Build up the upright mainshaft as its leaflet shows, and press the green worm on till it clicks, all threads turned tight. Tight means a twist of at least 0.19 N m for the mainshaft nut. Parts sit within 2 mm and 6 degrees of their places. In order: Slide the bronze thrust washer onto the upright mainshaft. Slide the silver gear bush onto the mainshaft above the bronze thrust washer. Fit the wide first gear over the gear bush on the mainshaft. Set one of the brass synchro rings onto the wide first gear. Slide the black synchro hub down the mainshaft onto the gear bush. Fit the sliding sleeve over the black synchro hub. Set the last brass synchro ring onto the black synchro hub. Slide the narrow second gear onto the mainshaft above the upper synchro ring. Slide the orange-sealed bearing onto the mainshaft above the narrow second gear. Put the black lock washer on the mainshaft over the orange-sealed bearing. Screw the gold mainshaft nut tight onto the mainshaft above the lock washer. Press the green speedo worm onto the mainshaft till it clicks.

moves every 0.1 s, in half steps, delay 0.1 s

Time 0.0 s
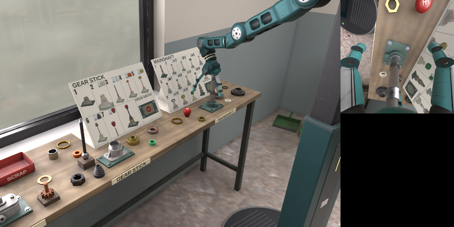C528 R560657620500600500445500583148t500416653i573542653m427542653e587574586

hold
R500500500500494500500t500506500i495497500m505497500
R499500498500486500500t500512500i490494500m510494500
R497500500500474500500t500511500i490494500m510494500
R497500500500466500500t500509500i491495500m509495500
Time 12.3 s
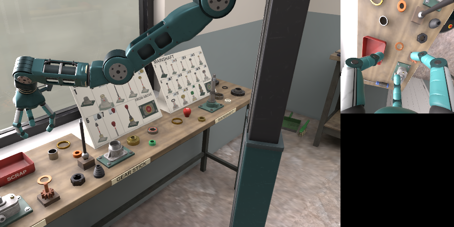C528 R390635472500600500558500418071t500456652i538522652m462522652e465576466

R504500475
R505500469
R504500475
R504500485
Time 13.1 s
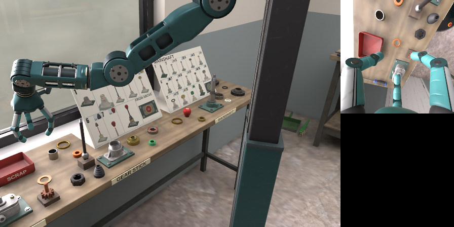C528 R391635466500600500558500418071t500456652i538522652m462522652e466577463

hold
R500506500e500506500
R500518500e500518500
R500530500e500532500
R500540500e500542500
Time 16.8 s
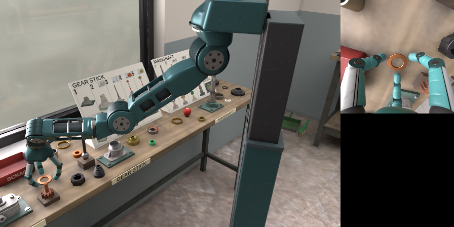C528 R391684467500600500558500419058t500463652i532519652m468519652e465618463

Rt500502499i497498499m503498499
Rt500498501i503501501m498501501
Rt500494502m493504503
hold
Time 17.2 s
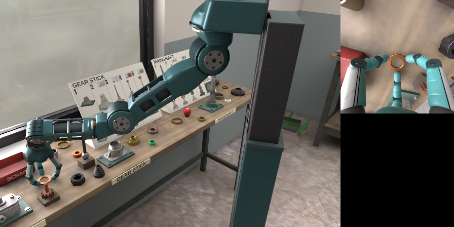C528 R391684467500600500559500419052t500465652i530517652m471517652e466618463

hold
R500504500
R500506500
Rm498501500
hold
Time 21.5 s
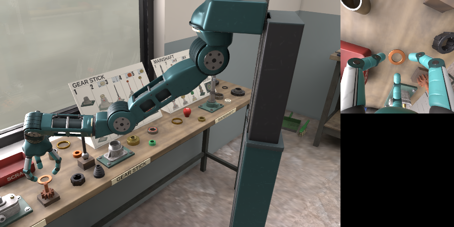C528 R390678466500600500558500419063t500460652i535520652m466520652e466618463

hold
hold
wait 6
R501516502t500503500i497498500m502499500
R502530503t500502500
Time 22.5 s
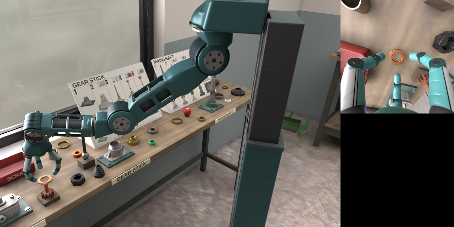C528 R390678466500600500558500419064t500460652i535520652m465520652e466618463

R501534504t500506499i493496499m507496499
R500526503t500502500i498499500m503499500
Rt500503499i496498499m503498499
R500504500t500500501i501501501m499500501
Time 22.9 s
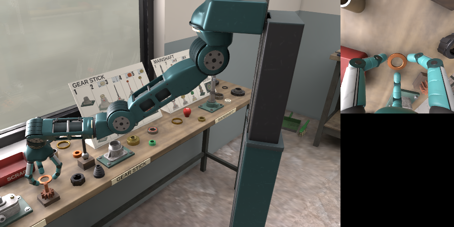C528 R391684467500600500558500419054t500464652i530517652m470517652e465618463

hold
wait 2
Rm499501501
Rt500504499i498499500m502499500
Rt500506500i496498500m504498500
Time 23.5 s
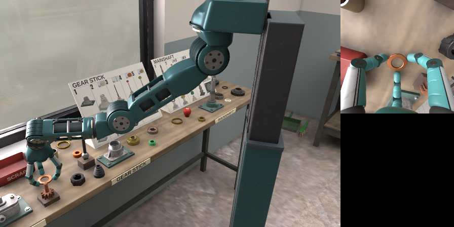C528 R391684467500600500558500419053t500465653i530518653m470517652e465618463

Ri495497500
Rt500505500m504498500
Rt500506500i496497500m504498500
Ri496497500m504498500
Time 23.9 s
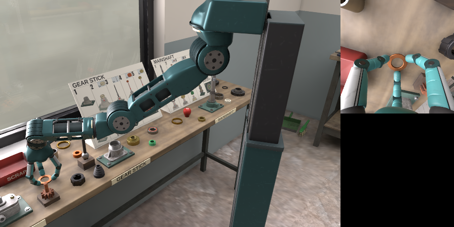C528 R391684467500600500558500419043t500472653i526515653m474515652e465618463

Rt500500499i498499500m499500500
Rt500504498i496498498m504498498
Rt500506497i493496497m507496497
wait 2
Rt500503499i494497498m505497498
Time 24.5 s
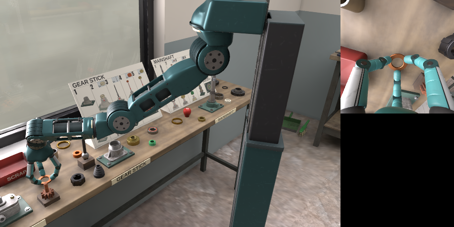C528 R391684467500600500558500419033t500478650i523513651m477513651e465618463

Ri493496498m507496498
Rt500504499i492495497m508496497
Ri491495497m509495497
R500500500
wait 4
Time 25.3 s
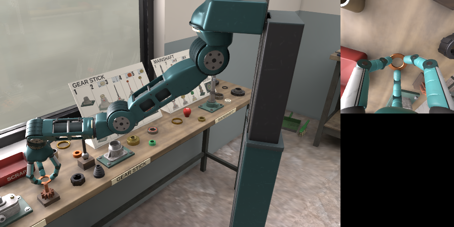C528 R391683467500600500558500419033t500478651i522513652m477513651e465618463

Rt500501499i494497497m506497498
Rt500494501i501501500m499500500
Rt500488502i507504501m494504501
Rt500488502i509505501m492505501
Rt500491501m492505501
Rt500497500m496502500
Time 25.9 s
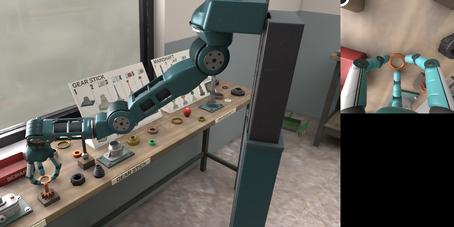C528 R391684467500600500558500419050t500467653i529516652m472516652e465618463

Rm499501500
hold
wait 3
R500506500
R500510500
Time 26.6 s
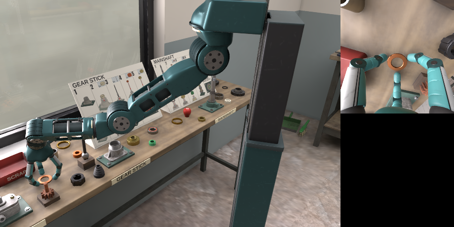C528 R391684467500600500558500419055t500465652i531518652m469518652e465618463

R501510502
Ri499500500m500500501
R501510502500500500500
hold
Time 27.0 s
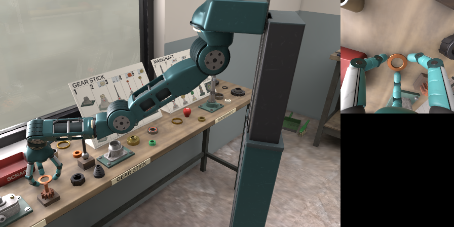C528 R391684467500600500558500419055t500465652i531518652m469518652e465618463

Ri499499501
hold
hold
R500510500499500498500
hold
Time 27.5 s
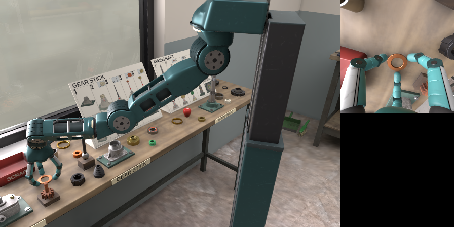C528 R391684467500600499558499419054t500465652i531518652m469518652e465618464

R501508502499500498500
Ri498499500
hold
hold
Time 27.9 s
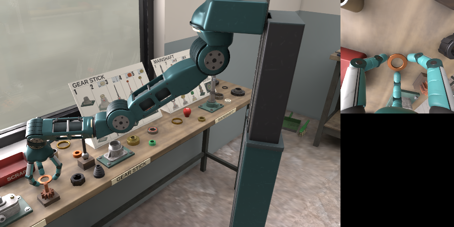C528 R391684467501600499558499419054t500465652i531518653m469518653e465618464

Rt500505500i495497500m505497500
hold
hold
Ri497498499m502499499
Rt500505499i493496498m506496498
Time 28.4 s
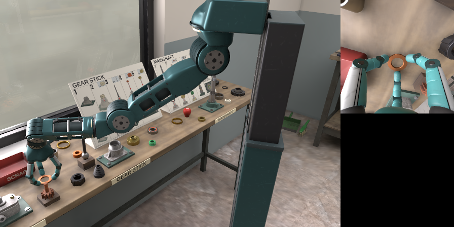C528 R391684467500600499558499419046t500469652i527516653m473516653e465618464

Rt500508497i489494496m510494496
R502508499t500505499i493496498m507496498
Ri495497499m505497499
Rt500502500i495497499m504497499
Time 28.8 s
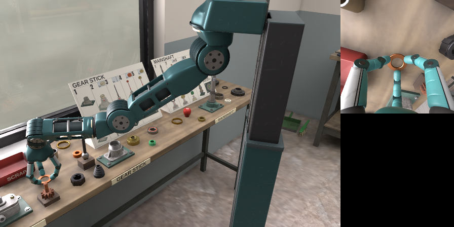C528 R390684467500600499558499419035t500474651i522513651m477513651e465617464

Rt500503499i494497498m506497498
hold
Rt500501500i496498499m503498499
Rt500499501i498499500m502499500
Rt500497501i499499500m501499500
Rt500496501i500500501m500500501
Rt500499500i497498499m503498499
Rt500503499i492496497m507496497
Rm508496497
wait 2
R502508499
hold
R502506499
hold
R502504499
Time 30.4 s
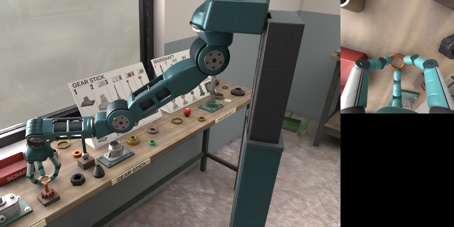C528 R390684467501600499558499419033t500477650i522513651m478513651e465618464

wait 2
R502502499500500500500
R502500499
R502498499501500502500
R500496500
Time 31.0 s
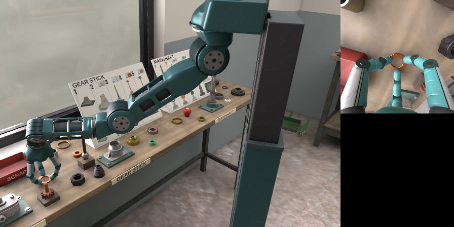C528 R391684467500600499558499419033t500476650i522513651m478513651e466619464

R500494500
R500490500
R500486500
R500482500
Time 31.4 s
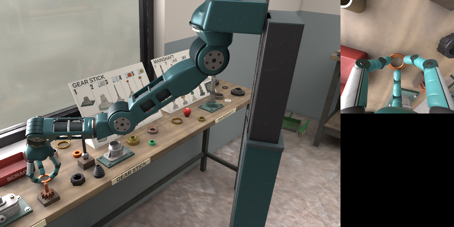C528 R391682467500600500558500419033t500476650i522513651m478513651e466619464

R500478500
R501478502
R500482500
R500486500
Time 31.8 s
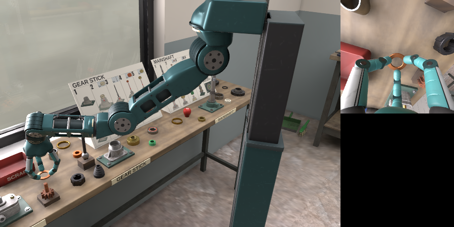C528 R391678467500600500558500419033t500476650i522513651m478513651e466619464

hold
hold
hold
R508482521500494500500
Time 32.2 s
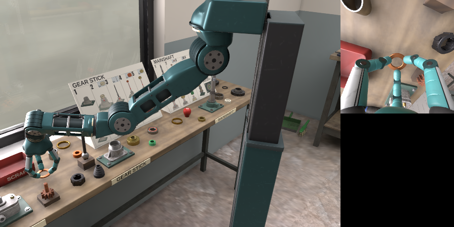C528 R391677467500600500558500419033t500476650i522513651m478513651e466619464

R516462545502490499500
R523446570500486497500
R529436580499482498500
R535432589500480500500
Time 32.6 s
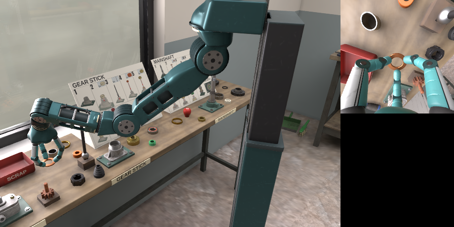C528 R395666479500600500566500425033t500476650i522513651m478513651e470625471

R539434588500482500500
R543438587499486498500
R551442587500490497500
R558450586502494499500
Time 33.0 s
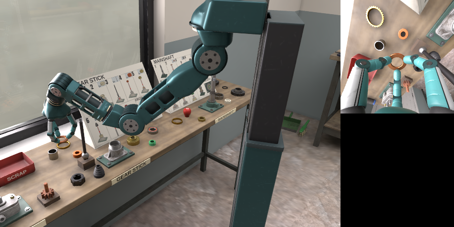C528 R404653498500600500574500432033t500476650i522513651m478513651e474629481

R565458586
R573468583499506498500
R580478580499512498500
R585486577499518498500
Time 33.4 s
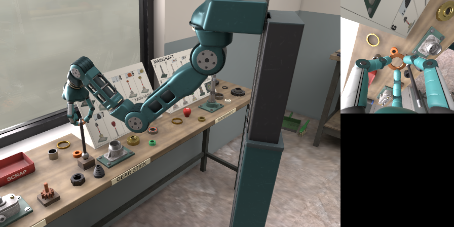C528 R420646515500600500572500430033t500476650i522513651m478513651e479633490

R588494574502524499500
R587500573502530499500
R590504573500532497500
R590506573499534498500
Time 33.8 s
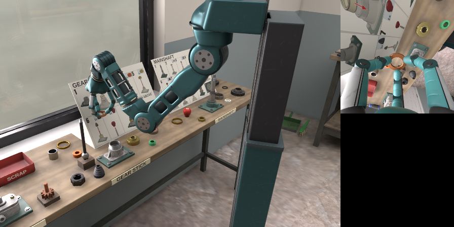C528 R439645530500600500557500418033t500476650i522513651m478513651e488637497

R588508574500536500500
R587508575502538499500
R586506578500538497500
R585502579499540498500
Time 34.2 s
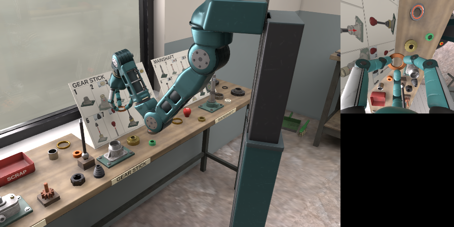C528 R457647546500600500533500406033t500476650i522513651m478513651e497640504

R582500582500540500500
R580500583502540499500
R580498586502538499500
R578494584502538499500
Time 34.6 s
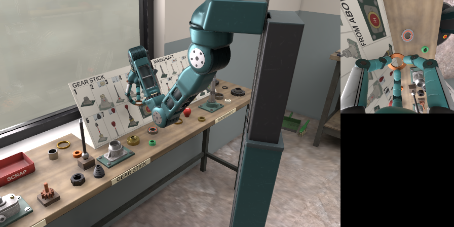C528 R475647563500600499505499400033t500476650i522513651m478513651e503639513

R578492584502538499500
R577490585502538499500
R578488587502538499500
R576486588502538499500
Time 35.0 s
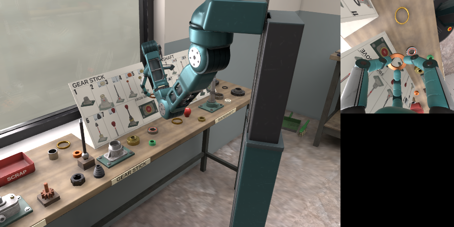C528 R491645581500600499477499403033t500476650i522513651m478513651e509635523

R577484585502536499500
R578482584500536500500
R577480582502536499500
R579478581502538499500
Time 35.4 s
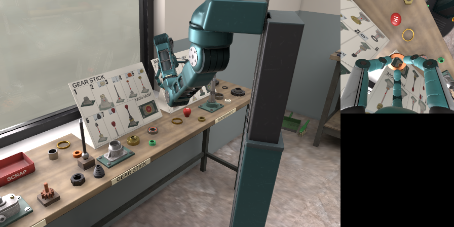C528 R508642598500600499452499412033t500476650i522513651m478513651e515626535

R580478580502538499500
R584478575502538499500
R586478574502538499500
R588476570502538499500
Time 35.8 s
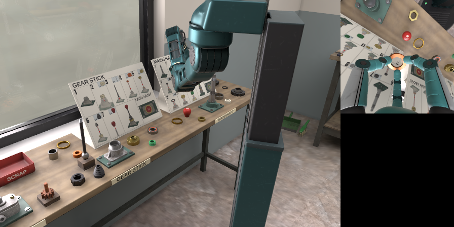C528 R526637615500600499430499429033t500476650i522513651m478513651e522614547

R593476566503538500500
R595476562503538500500
R591476557502538499500
R576480546502532499500
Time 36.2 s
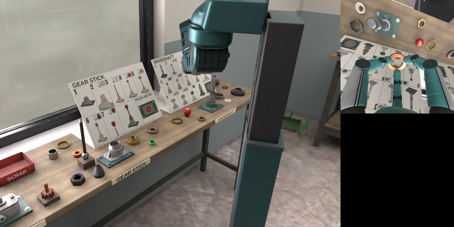C528 R545633627499600499413499451033t500476650i522513651m478513651e532595557

R556486533502522499500
R530492518502512499500
hold
hold
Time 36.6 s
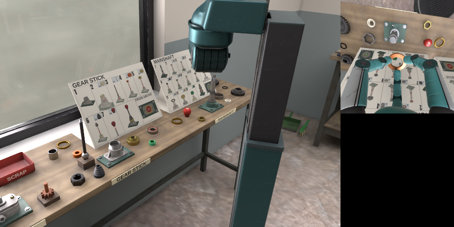C528 R553631632500600499408499461033t500476650i522513651m478513651e536581560

hold
hold
R500500500
hold
hold
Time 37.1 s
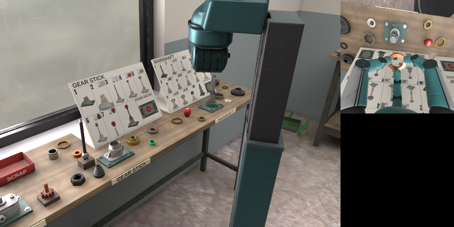C528 R553631632500600499408500461033t500476650i522513651m478513651e536582560

R522502489
R545504477502500499500
R559512469
R558518470
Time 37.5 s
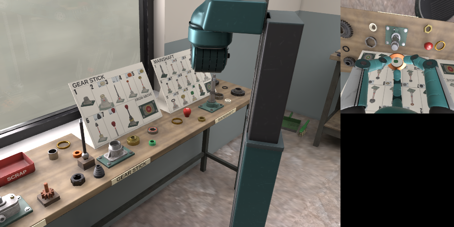C528 R561632628500600500408500461033t500476650i522513651m478513651e540592557

R538536480
R514552492
R499566498
R497572500
